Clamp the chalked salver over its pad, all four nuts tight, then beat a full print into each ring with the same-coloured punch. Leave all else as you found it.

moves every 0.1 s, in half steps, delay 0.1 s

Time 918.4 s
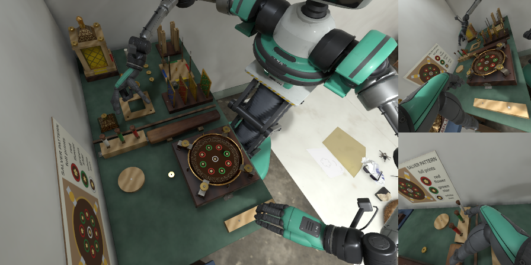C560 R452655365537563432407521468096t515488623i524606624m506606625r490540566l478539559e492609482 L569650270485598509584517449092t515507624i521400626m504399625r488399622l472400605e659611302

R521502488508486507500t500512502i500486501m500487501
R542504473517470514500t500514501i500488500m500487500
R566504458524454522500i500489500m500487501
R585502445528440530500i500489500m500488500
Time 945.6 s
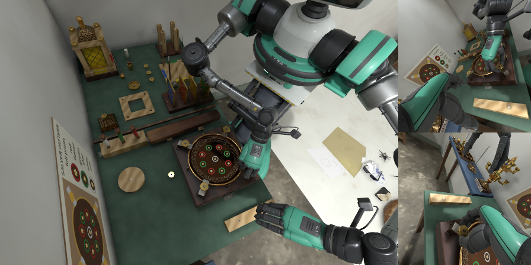C560 R563675315500600500469500405022t510529623i524564625m506567624r490540559l479540554e509627399 L569650270485598509584517449092t515507624i521400626m504399625r488399622l473400605e659611302

R498498499500532500500t510529489r500501498l500501498
R498498499502526501500t512529489
R497498501501518503500
R499498502499512502500t513529488i497485495r500502499
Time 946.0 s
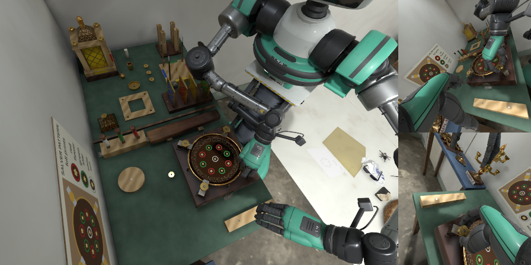C560 R563674315501600500451500413021t509529623i524564625m506567624r490541557l478541551e513629397 L569650270485598509584517449092t515507624i521400626m504399625r488399622l473400605e659611302

R500498500500512500500
R498500499500512500500e505496491
R498500499500510500500
R497498501500508500500
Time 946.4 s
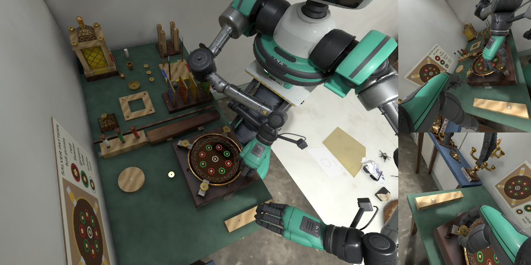C560 R563674315500600500445500417021t513530623i525564625m506567624r490543556l478542551e514629395 L569650270485598509584517449092t515507624i521400626m504399625r488399622l473400605e659611302

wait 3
Rt506520494i497489497m500491497
Rt502506499i499497499m500497499
Rt500499500i500501500m500501500
Rt500499500
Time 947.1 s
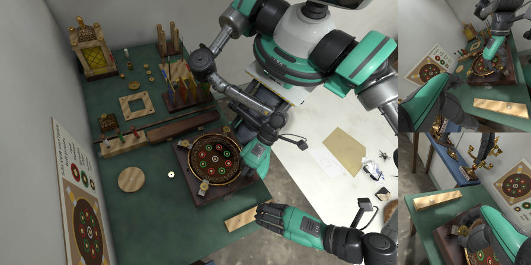C560 R563674315500600500442500419022t513529624i525564625m506567625r490543556l478541551e515629395 L569650270485598509584517449092t515507624i521400626m504399625r488399622l472400605e659611302

Rt500499500i500502500m500502500
Rt500499500i500502500m500503500
Rt501494500i500507500m500507500r500499502l500499501
Rt502486500i499514500m500512501r500498504l500499503
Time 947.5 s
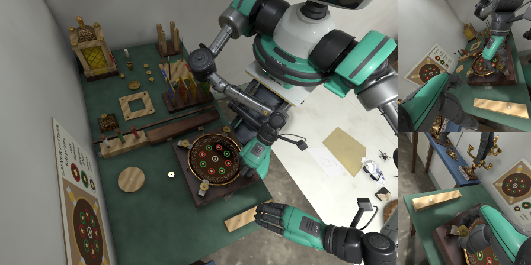C560 R563674315500600500441500419027t513527624i525567625m506569625r490543556l478541551e515629395 L569650270485598509584517449092t515507624i521400626m504399625r488399622l472400605e659611302

Rm500511500r500497505
R502500501i499508500m500506500r500499506l501498506
Rt500497500m500501500l500500504
Rr500500504l500500503
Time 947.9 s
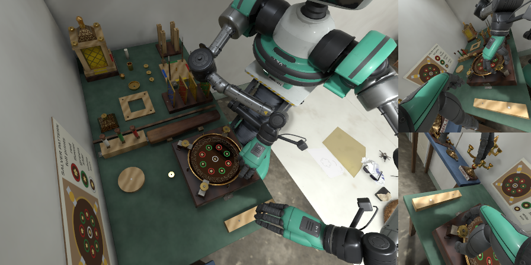C560 R563674315500600500441500419052t515514624i524580625m506581625r490540561l478540555e515629395 L569650270485598509584517449092t515507624i521400626m504399625r488399622l472400605e659611302

Rl500500502
Rr500500502
R500496500
R500482500r500500501l501500501
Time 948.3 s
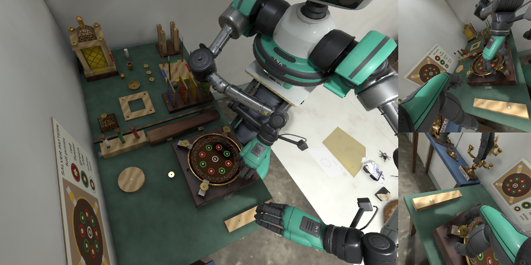C560 R563674315500600500441500419053t515513624i524580626m506580625r490541565l478539559e515629395 L569650270485598509584517449092t515507624i521400626m504399625r488399622l473400605e659611302

R498468506500492500500
R487462529500468500500
R473464552500442500500
R465476571501424498500e407476594
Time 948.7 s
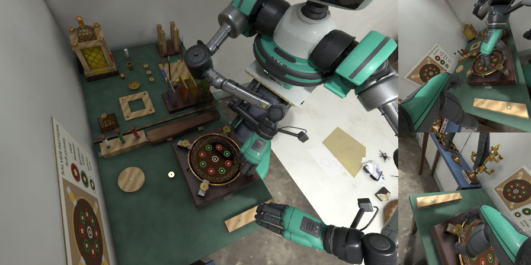C560 R562668319500600500453500412053t515513624i524580626m506580625r490540566l479539559e511627397 L569650270485598509584517449092t515507624i521400626m504399625r488399622l473400605e659611302

R463486578501414498500e411472610
R463494583501412498500e423472618
R464498581501412498500e438474617
R464498581501412498500e453470609
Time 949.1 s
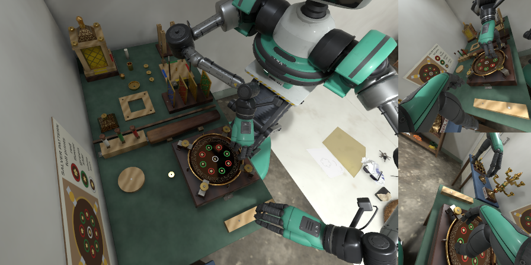C560 R554666335500600501510501401053t515513624i524580626m506580625r490540566l479539559e493622417 L569650270485598509584517449092t515507624i521400626m504399625r488399622l473400605e659611302

R464500581501412498500e465470596
R465506577501414498500
R469512570499422496500
R477512552499442496500
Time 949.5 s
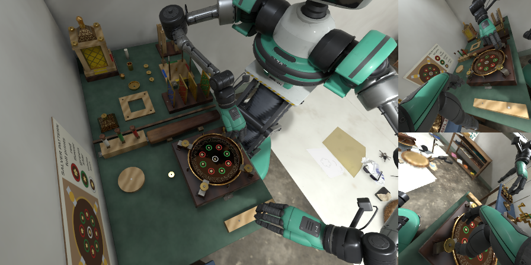C560 R547667350499600500565501424053t515513624i524580626m506580625r490540566l479539559e486616437 L569650270485598509584517449092t515507624i521400626m504399625r488399622l473400605e659611302

R485508535501462498500
R493504517503480499500
hold
hold
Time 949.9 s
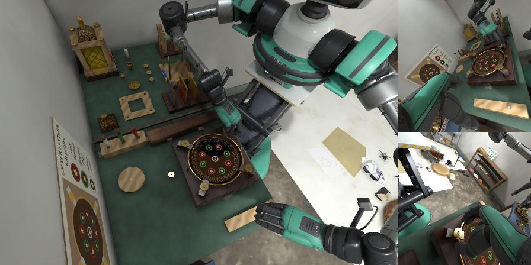C560 R544668356500600500581500442053t515513624i524580626m506580625r490540566l479539559e485617443 L569650270485598509584517449092t515507624i521400626m504399625r488399622l473400605e659611302

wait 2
R500502500t500501500i500499500
R497510501t500506500i500494500m500494500
R497518503t500512500i500488500m500488500
R497524503t500512500i500488500m500488500
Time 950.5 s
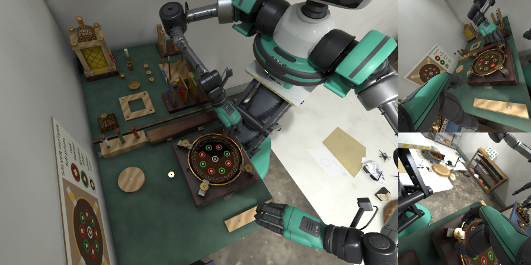C560 R544669356500600501581500442052t515513624i524580626m506580625r490540566l479539559e485617443 L569650270485598509584517449092t515507624i521400626m504399625r488399622l473400605e659611302

R499524502t500511500i500487500m500488500
R499520502t500509500i500488500m500488500
R499514502t500509500i500499500m501500500
Rt501503499i499496498m500497498
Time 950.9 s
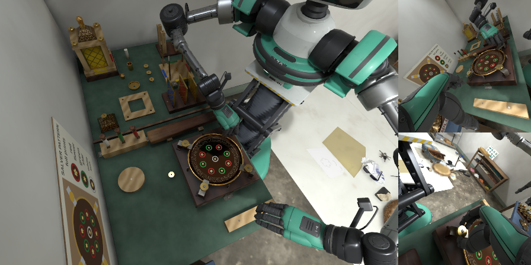C560 R544673357501600500581500442024t515527624i524566626m506566626r490540566l479539559e486619443 L569650270485598509584517449092t515507624i521400626m504399625r488399622l473400605e659611302

Rt502515495i498491497m500492496r500500498l500500498
Rt504525490i497484495m499485494r500500497
Rt504527489i497483494m499484493l501500497
Rt504528489i497482494m499483493r500500497
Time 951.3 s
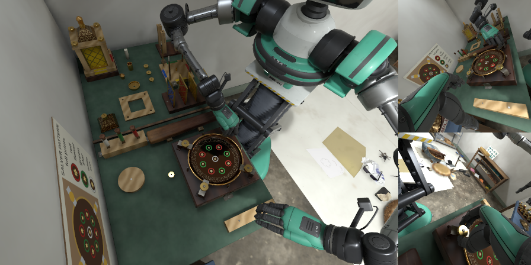C560 R544674357501600500581500442022t514529624i524565626m506566625r490540564l479539558e486619444 L569650270485598509584517449092t515507624i521400626m504399625r488399622l473400605e659611302

R499500502499502502500r500500497l501500498
R499500502499512502500l500500498
R499502502500522500500r499500497l500500498
R499502502500528500500
R499502502502530501500t506528489r500500497l500501498
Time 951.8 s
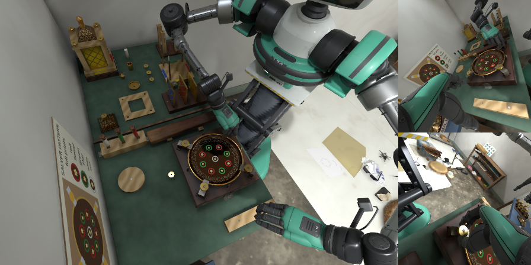C560 R544674357500600500578500438021t513529624i525564625m505565625r491540561l479539555e486619445 L569650270485598509584517449092t515507624i521400626m504399625r488399622l473400605e659611302

R497502501501530503500e497492510
R497502501499530502500
R497502501499530502500t510528489r500501498l500501498
R497502501500528500500
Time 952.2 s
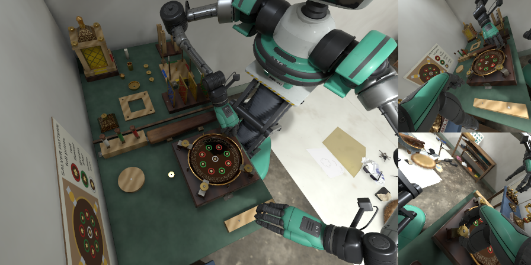C560 R544674357500600500563500422020t510529624i525563625m505566625r491540558l479540553e485618447 L569650270485598509584517449092t515507624i521400626m504399625r488399622l473400605e659611302

R496502501502522501500
R496502501502516501500t512529489r499502499l500501499
R496502501500512500500
R496502501500512500500
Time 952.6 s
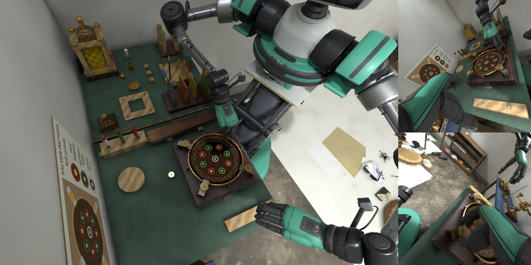C560 R544674357500600500551500414020t510529623i525563625m505566625r490541556l478541551e485619448 L569650270485598509584517449092t515507624i521400626m504399625r488399622l473400605e659611302

R496502501500512500500
R496502501501512503500t513529489m500482493
R496502501501512503500
R497502501502512501500t514529488i496484494
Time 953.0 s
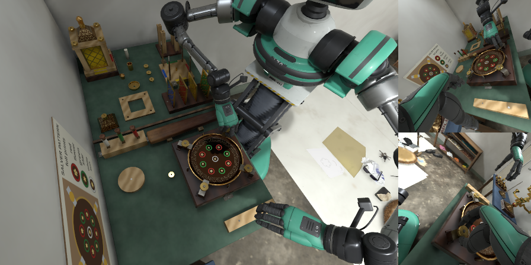C560 R544674357501600500545500411020t510529624i525563625m505566625r490543556l478542551e486620449 L569650270485598509584517449092t515507624i521400626m504399625r488399622l473400605e659611302

R496502501500512500500
R496502501500512500500
R494502500499512502500
R494502500502514501500t504528489m500481492
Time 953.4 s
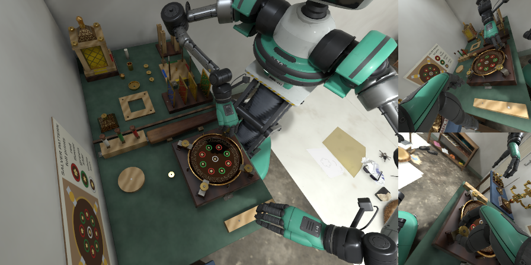C560 R545674357501600500539500408020t518530624i525562625m506566626r490543556l478542551e486621449 L569650270485598509584517449092t515507624i521400626m504399625r488399622l473400605e659611302

R494502500502520501500
R492502499501524503500t495521492m500481491
R489502501499518502500
Rt492518493i498489496m499484494
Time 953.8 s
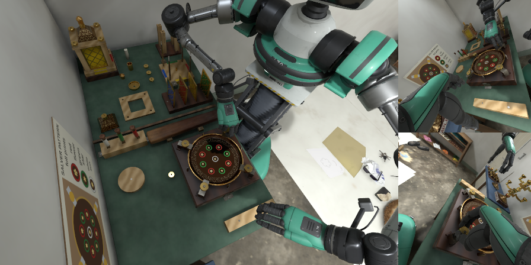C560 R546674357501600500528500404009t527539621i524559624m507565625r490543556l478542551e486622448 L569650270485598509584517449092t515507624i521400626m504399625r488399622l473400605e659611302

R487500502
Rt492519492i497488496m498482494
R497500501500500500500
hold
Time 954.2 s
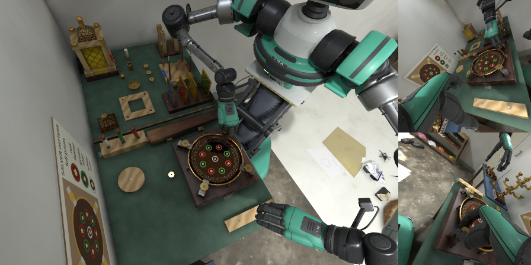C560 R546674357501600499526499403007t527540621i524558624m506566626r490543556l478542551e487623448 L569650270485598509584518449092t515507624i521400626m504399625r488399622l472400605e659611302

Rt493519491i498487495m500481492
Rt494511495i499489496m500481492
hold
Rt496510496i498488496m499483493
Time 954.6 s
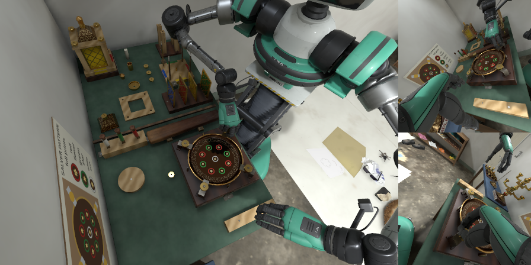C560 R546674356501600499526499403000t526549618i523555624m506563626r490543556l478542551e487623448 L569650269485598509584518449092t515507624i521400626m504399625r488399622l473400605e659611302

R488502505502502501500t495505497i498492496m499485493r500500501l500499501
R484502505504504501500t493490503i500503500m500495497r500498503
R481502507t490475505i501515501m501506499r500498506l501497505
Rt490472506i501516502m501509500l501498508
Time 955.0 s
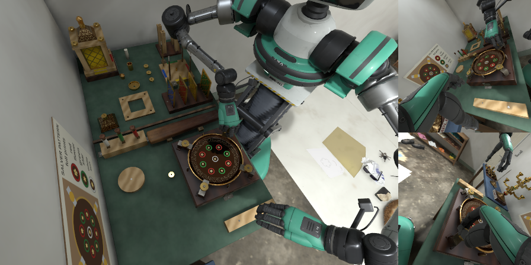C560 R546674356501600500525500403000t527549617i523558625m506564626r490541558l478541552e487623448 L569650270485598509584518449092t515507624i521400626m504399625r488399622l473400605e659611302

Rt489469506i501514501m501509500
Rt484470505i500506500r500500502
Rt491487501r500500502
Rt498499501r500500502
